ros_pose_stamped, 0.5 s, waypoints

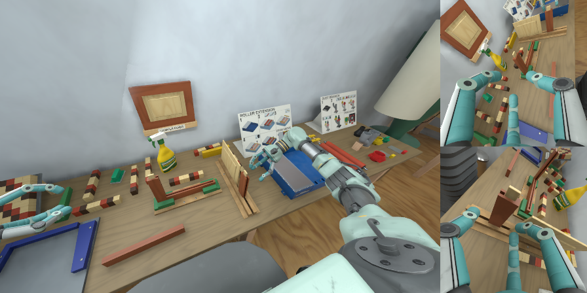R 493 -353 174, 1 82 -57, 100 -1 0, 47, tips 0 -71 146, 10 6 147, -10 6 147. L 436 290 351, 51 -72 -47, -82 -57 -1, 49, tips 0 33 147, 28 -16 147, -28 -17 147. Base. Head -21 40. Camera 104 -31 710, 71 -27 -64, -36 -93 0
right_pose: {position: {x: 0.4927, y: -0.3526, z: 0.1742}, orientation: {x: -0.630, y: -0.624, z: -0.329, w: 0.325}}
right_gripper: {position: 0.0470}
right_thumb: {thumb_x: 0.0000, thumb_y: -0.0707, thumb_z: 0.1464}
right_index: {index_x: 0.0100, index_y: 0.0060, index_z: 0.1466}
right_middle: {middle_x: -0.0104, middle_y: 0.0063, middle_z: 0.1468}
left_pose: {position: {x: 0.4358, y: 0.2895, z: 0.3508}, orientation: {x: 0.760, y: -0.397, z: 0.457, w: 0.236}}
left_gripper: {position: 0.0495}
left_thumb: {thumb_x: 0.0000, thumb_y: 0.0331, thumb_z: 0.1468}
left_index: {index_x: 0.0278, index_y: -0.0162, index_z: 0.1466}
left_middle: {middle_x: -0.0284, middle_y: -0.0167, middle_z: 0.1467}
base: {forward: 0.0000, left: 0.0000, turn_left: 0.000}
head: {pan: -0.366, tilt: 0.696}

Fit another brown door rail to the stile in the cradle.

right_pose: {position: {x: 0.4883, y: -0.2932, z: 0.1296}, orientation: {x: -0.625, y: -0.629, z: -0.326, w: 0.328}}
right_gripper: {position: 0.0467}
right_thumb: {thumb_x: 0.0000, thumb_y: -0.0697, thumb_z: 0.1466}
right_index: {index_x: 0.0107, index_y: 0.0063, index_z: 0.1466}
right_middle: {middle_x: -0.0105, middle_y: 0.0063, middle_z: 0.1467}
left_pose: {position: {x: 0.4361, y: 0.2900, z: 0.3505}, orientation: {x: 0.760, y: -0.397, z: 0.458, w: 0.236}}
left_gripper: {position: 0.0501}
left_thumb: {thumb_x: 0.0000, thumb_y: 0.0337, thumb_z: 0.1466}
left_index: {index_x: 0.0275, index_y: -0.0158, index_z: 0.1458}
left_middle: {middle_x: -0.0285, middle_y: -0.0166, middle_z: 0.1467}
base: {forward: 0.0000, left: 0.0002, turn_left: 0.000}
